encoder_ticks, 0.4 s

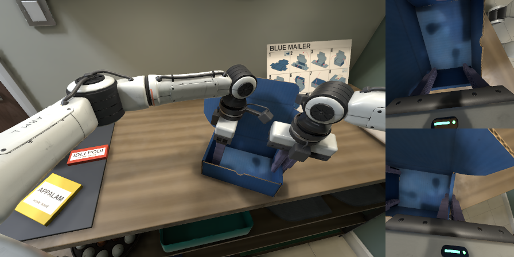R joints 100 27 -107 94 90 -72 67, 516 -106 48, 16 2 -99, -1 -100 -2, 9. L joints 84 14 -86 74 81 -94 -32, 526 73 34, 0 8 -100, -100 1 0, 85. Torso joints 358. Base. Head 20 42. Camera 148 29 474, 70 26 -67, 34 -94 0
3188,2356,829,3114,3076,1223,2808,9,3001,2213,1068,2885,2971,976,1688,85,358,0,0,2048,2277,2525

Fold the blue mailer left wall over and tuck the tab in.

3187,2363,829,3112,3073,1214,2808,0,3009,2276,1049,3030,2886,1006,1736,88,358,0,0,2048,2276,2525
